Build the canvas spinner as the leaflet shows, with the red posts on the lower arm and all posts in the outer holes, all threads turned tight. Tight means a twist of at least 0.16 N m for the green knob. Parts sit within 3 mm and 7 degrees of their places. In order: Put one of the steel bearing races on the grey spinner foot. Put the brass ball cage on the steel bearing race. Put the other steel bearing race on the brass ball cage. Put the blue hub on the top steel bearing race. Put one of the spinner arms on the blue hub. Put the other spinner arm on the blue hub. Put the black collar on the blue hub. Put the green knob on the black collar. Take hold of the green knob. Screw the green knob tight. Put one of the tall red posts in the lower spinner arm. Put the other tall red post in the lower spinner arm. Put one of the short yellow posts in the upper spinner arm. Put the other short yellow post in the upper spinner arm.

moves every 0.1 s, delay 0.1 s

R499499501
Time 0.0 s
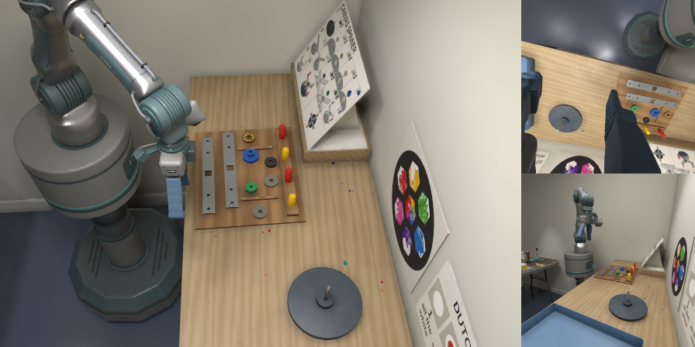C554 R451736415500600499500501600090e385644477

B500497500
B501489500
B502479500
B504469500
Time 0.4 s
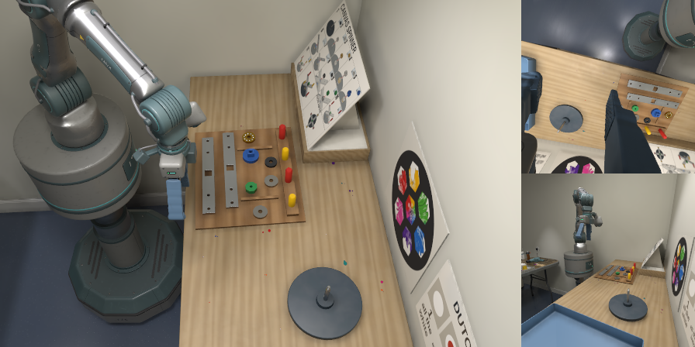C554 R452736413500600499500501600090e386644475

B505459500
B505451500
B506444500
B507439500
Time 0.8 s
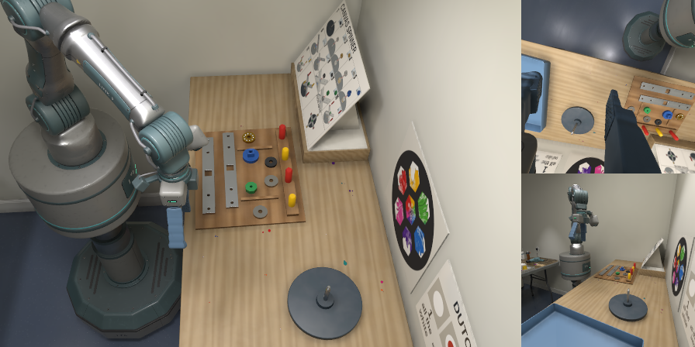C554 R454736390500600499500501600090e388644452

B507436500
B507434500
R498498502 B507434499
B507436499
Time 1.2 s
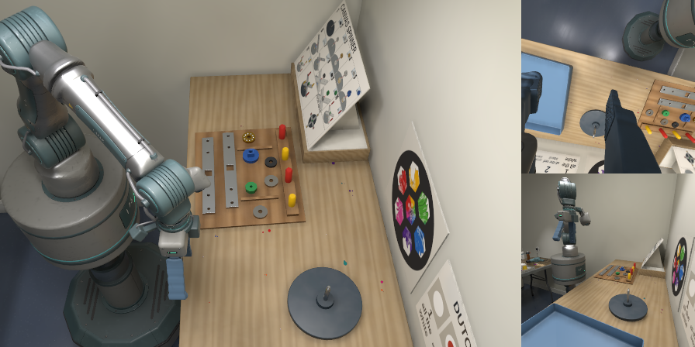C554 R457736361500600500500500600090e391644423

B507439500
B506444500
B505451500
B504460500
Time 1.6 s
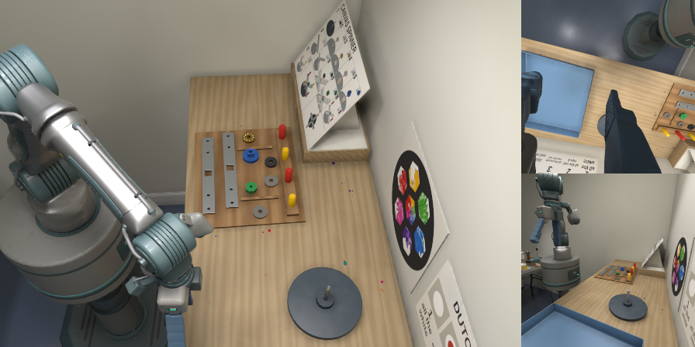C554 R460736336500600500500500600090e394644399

B504469500
B503479500
B501489500
hold
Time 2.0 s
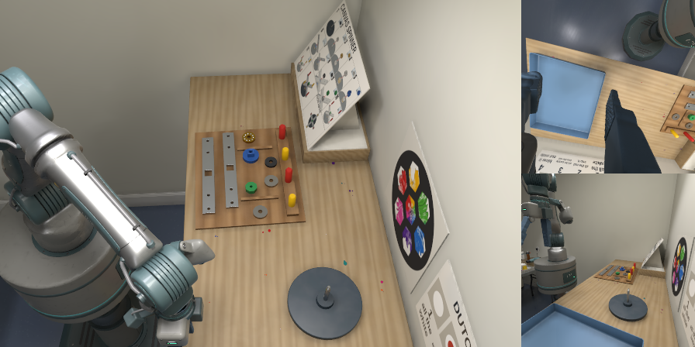C554 R461736326500600500500500600090e395644389

hold
hold
hold
hold
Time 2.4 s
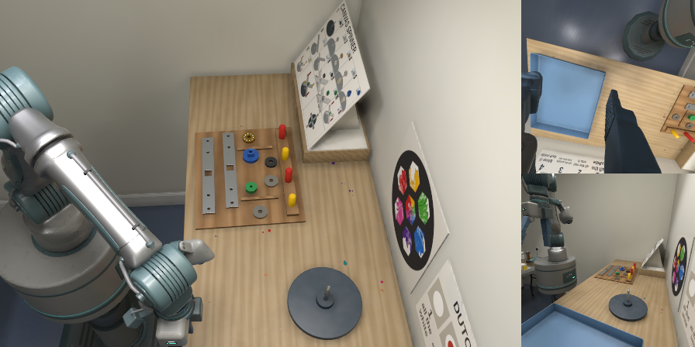C554 R461736327500600500500500600090e395644389

hold
hold
R500490505500500500461
R502484512499498501500
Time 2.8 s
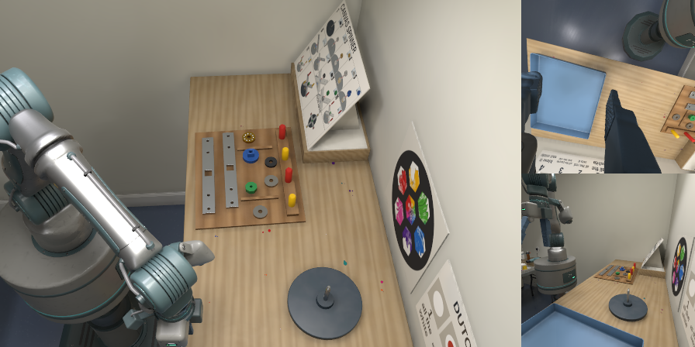C554 R461735327500600500500500600090e395644389

R506493530497491504500
R509509547495484508500
R511520555492478512500
R512525555490474514500
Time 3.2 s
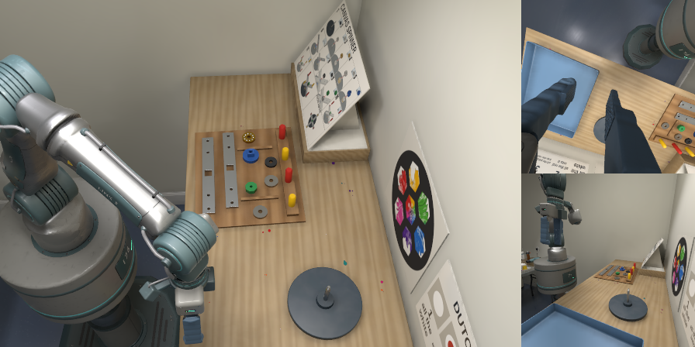C554 R465737344489599490477507597051e396643397

R512527554489471514500
R511528552488469514500
R511527551487468513500
R512526550486467511500
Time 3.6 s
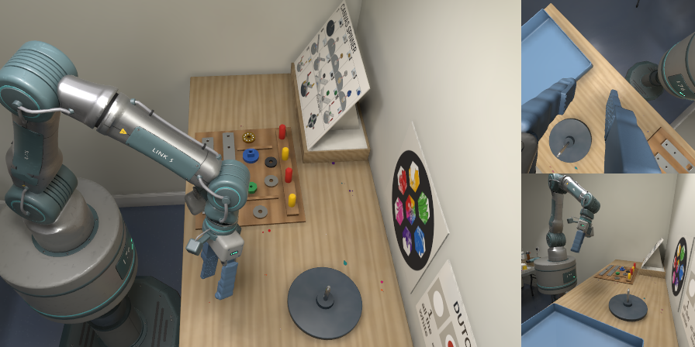C554 R471750367479591464434515574051e404644407

R513526549486466510500
R514525549486465510500
R515525549486465509500
R515526549487465507500
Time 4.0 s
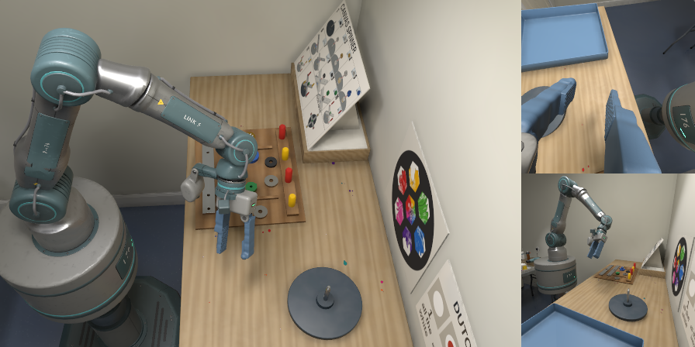C554 R478761388493576436405514526051e413648421

R515526550488465506500
R516527552489465506500
R517528554490466505500
R517528554491468505500
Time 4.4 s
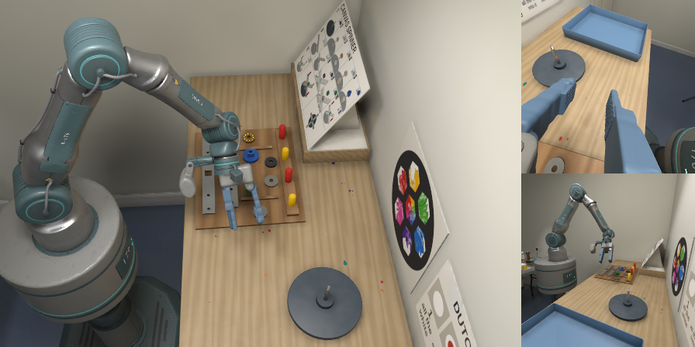C554 R485772409520565427403506478051e419653433

R517529553493470504500
R516531551494473503500
R514532545496479503500
R511532536497484503500
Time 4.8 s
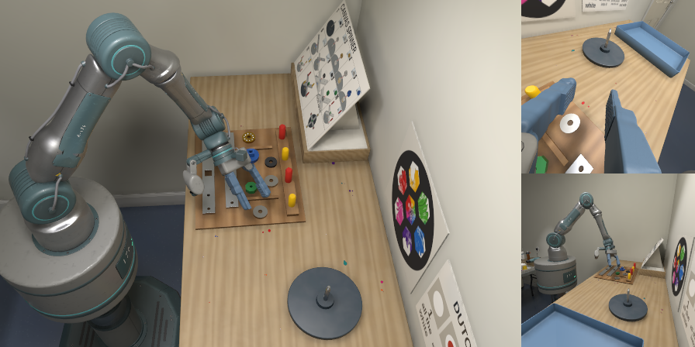C554 R493787435549558435423494437051e426665453

R507526521499491501500
R502519507500497500500
R500509500
hold
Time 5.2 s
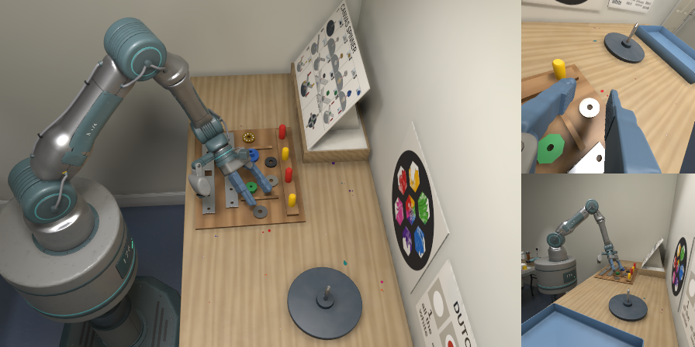C554 R495797441553558438428492431051e430672460

hold
hold
hold
R499498498
R499497497
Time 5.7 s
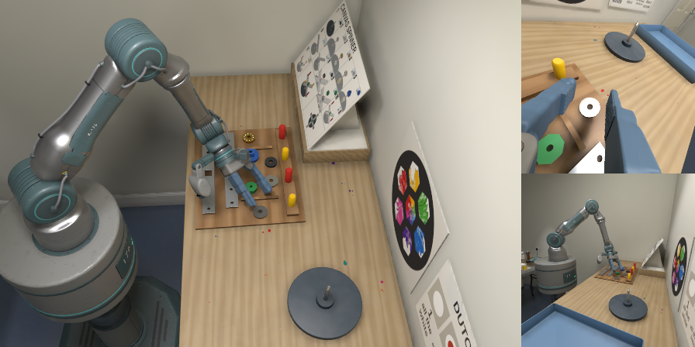C554 R495796441553558438428492431051e430672459

hold
hold
hold
R502510496
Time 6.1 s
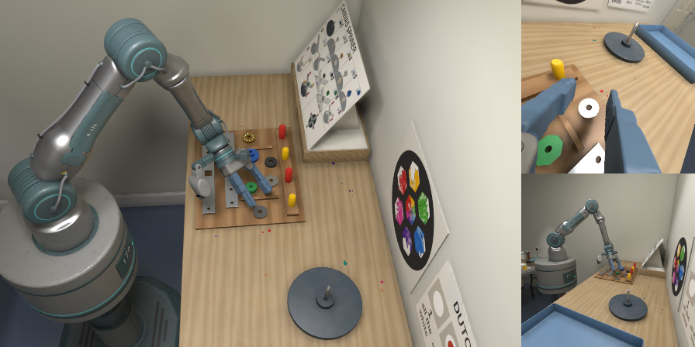C554 R495796441553558438428492431051e430672459

R504521494
R503526494
R501523496
R499513498
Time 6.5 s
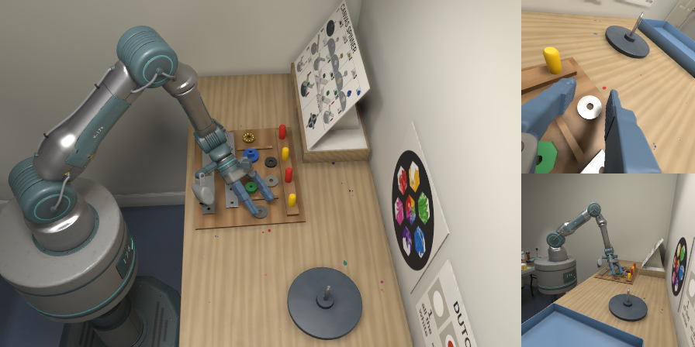C554 R497806439553558438428492431051e436680461

R499503499
hold
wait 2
R499500499
R499502498
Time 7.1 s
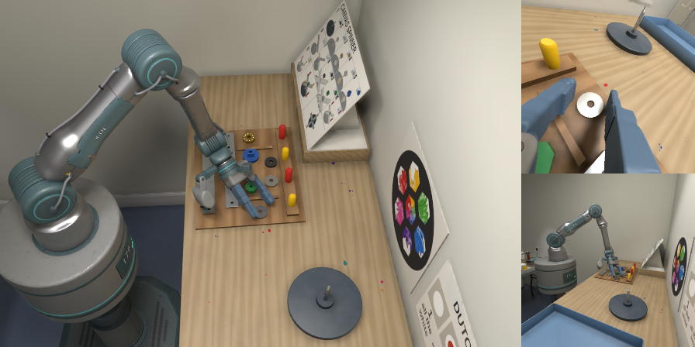C554 R497807439553558438428492431051e437681462

R499503498
R499502499
R499502499501500500500
R499501499
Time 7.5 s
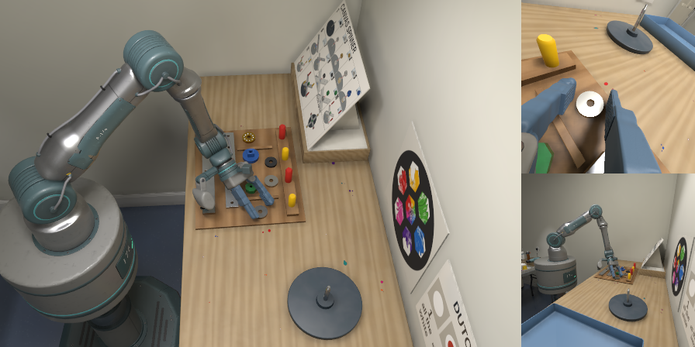C554 R497809439553558438428492431051e437682462

R499501499
R499501500
R499501500
R499501499
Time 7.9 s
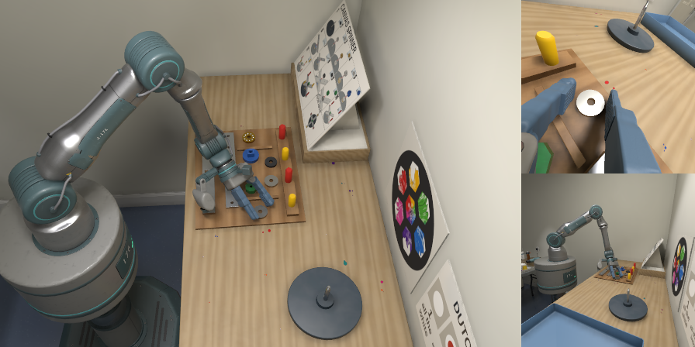C554 R497810439553559439428493431051e438683462

R499499499
hold
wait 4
R500498499500500500460
R501498500500500500460
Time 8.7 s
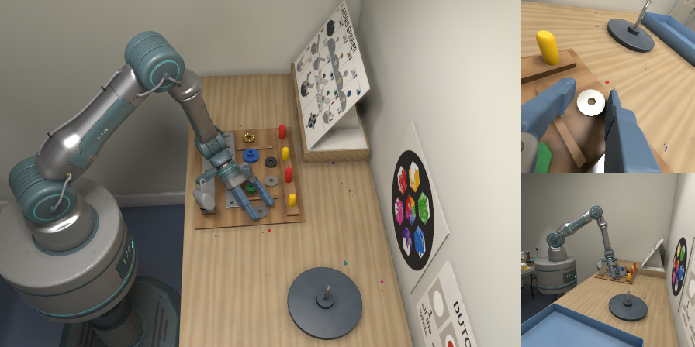C554 R497810439553559439428493431051e438682462

R500498500500500500460
R499499499500500500460
R499499499500500500490
R499499499500500500490
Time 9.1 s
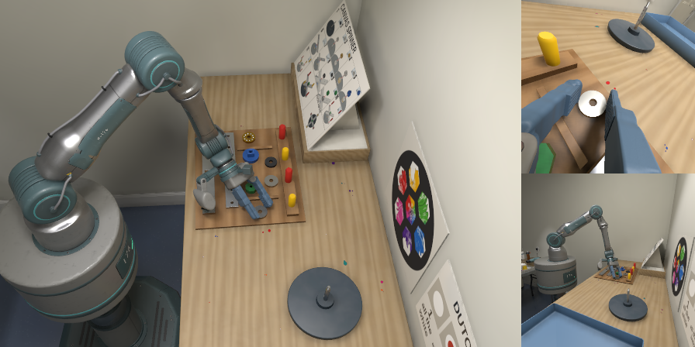C554 R497810439553559439428493431042e438682462

R499499499500500500490
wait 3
R500491498
R502482494
R510474482501501500500
R518470469503501499500
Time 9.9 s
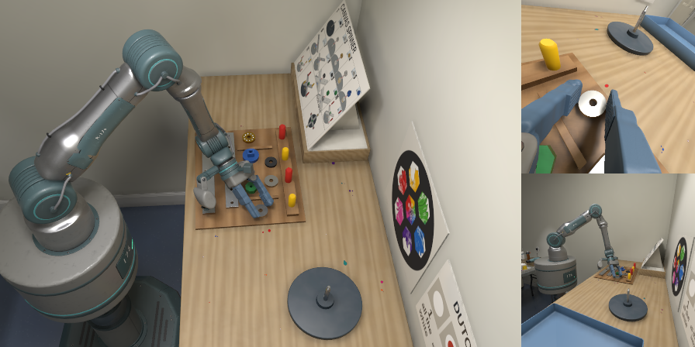C554 R498807438553559439428492431042e437680460

R526472457503500499500
R529477451503498500500
R531480449502497500500
R532480449501495500500
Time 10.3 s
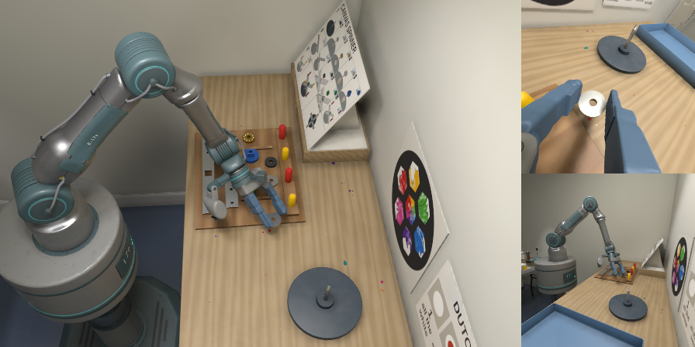C554 R510795418553562442429495430042e437669439

R532481449500494500500
R532481448500493500500
R532480448499493500500
R532481449498493499500
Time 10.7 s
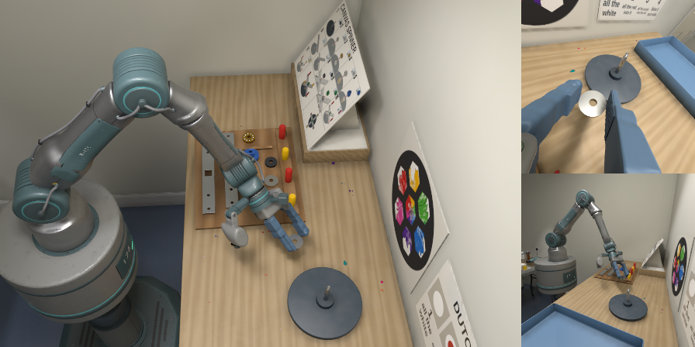C554 R525787396558563447436495423042e438665422

R532483450497494498500
R530485452497496498500
R524491462498498498500
R516498474498499499500
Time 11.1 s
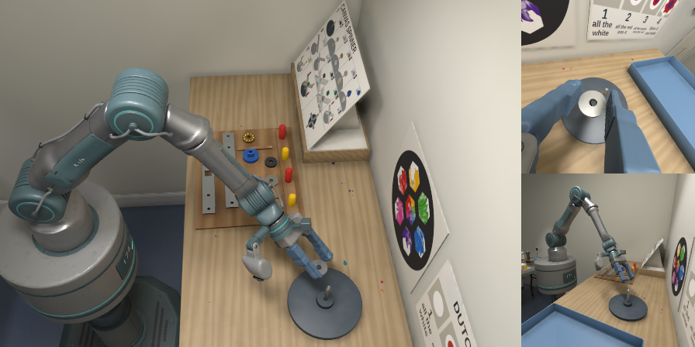C554 R537781376562560450441493419042e439666412

R509505486
R504509494
R501507498500500499500
hold
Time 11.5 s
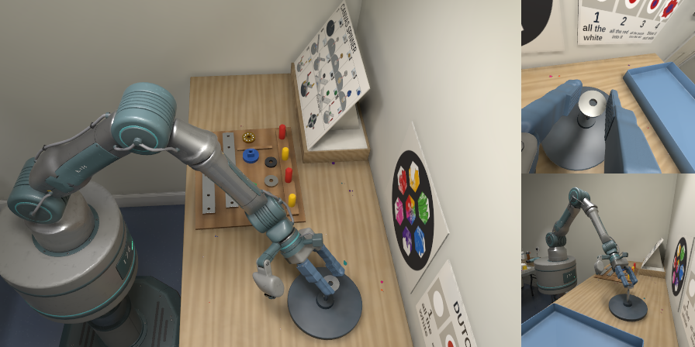C554 R542783368563559449442492419042e443670407

hold
hold
hold
hold
R499499502
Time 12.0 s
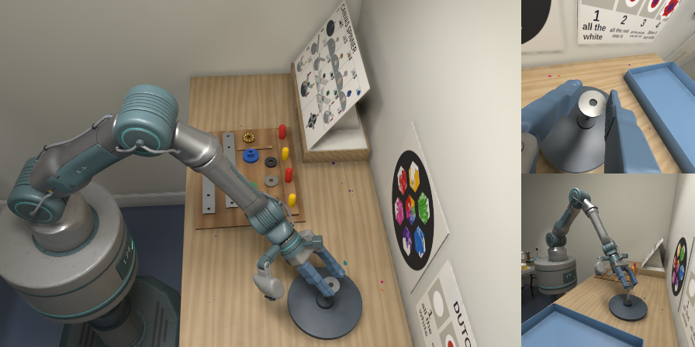C554 R542783368563559449442492419042e443671407

hold
R498498502
R498498501
hold
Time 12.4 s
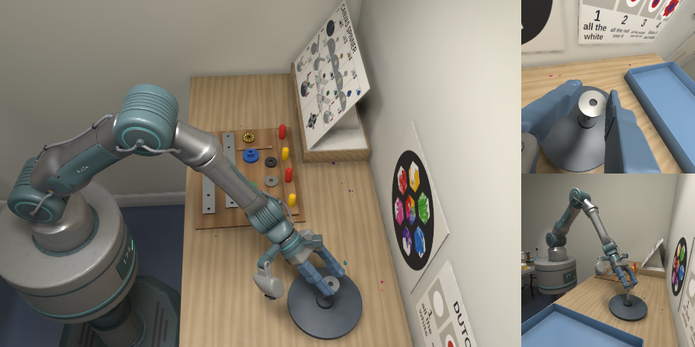C554 R542783369563559449442492419042e443671407

hold
R498500499
R496501497
R496503498
R498504500
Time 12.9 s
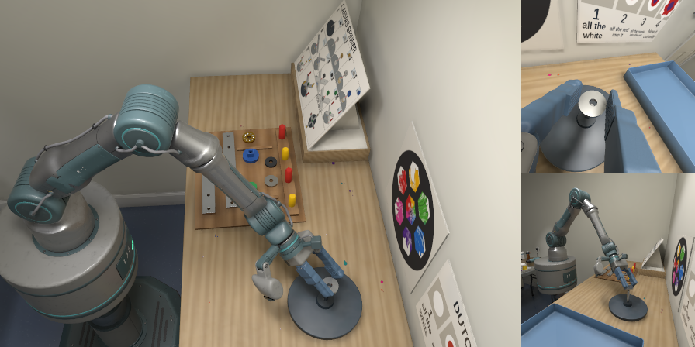C554 R541785368563559449442492419042e443671407

R499505501
R499504500
R499501500
hold
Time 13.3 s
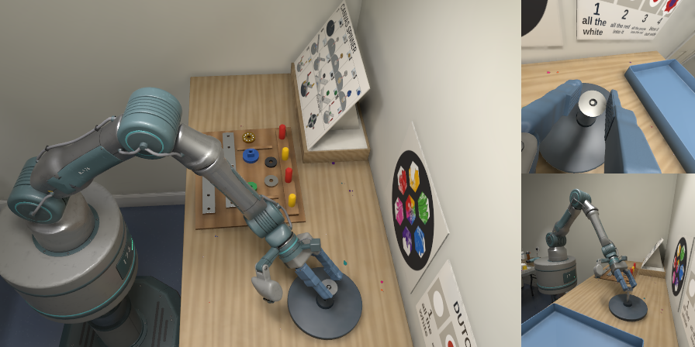C554 R541787368563559449442492419042e445672407

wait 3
R499499501
R499500501
R499501501
R498501501
